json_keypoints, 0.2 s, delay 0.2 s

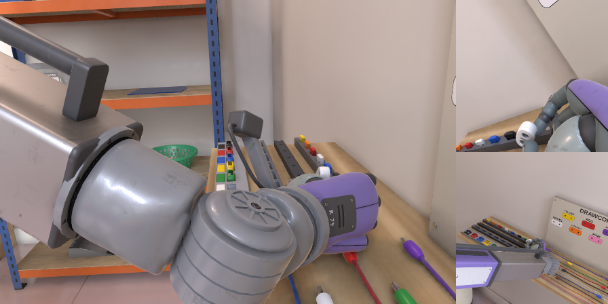R 755 176 50, -22 94 -25, 97 23 0, 0, tips 18 36 104, 19 59 104, 7 32 70, -8 29 64, -17 32 56. Base. Camera 740 -242 212, -22 94 -28, 98 21 -5
{"arm": {"points": [781.4, 62.6, 79.0, 745.0, 173.5, 49.6, 764.5, 178.1, 49.6], "thumb": [18.2, 36.4, 103.9], "index": [18.8, 58.5, 103.9], "middle": [6.9, 32.1, 70.1], "ring": [-8.2, 28.8, 63.8], "little": [-17.2, 31.5, 56.4]}, "base": [0.0, 0.0, 0.000]}

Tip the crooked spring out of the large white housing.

{"arm": {"points": [781.6, 64.5, 82.0, 745.2, 174.7, 50.0, 764.7, 179.3, 49.9], "thumb": [18.6, 39.6, 102.4], "index": [19.8, 54.3, 101.1], "middle": [6.9, 32.1, 70.0], "ring": [-8.7, 29.2, 62.2], "little": [-16.1, 30.9, 57.9]}, "base": [0.1, 0.0, 0.000]}
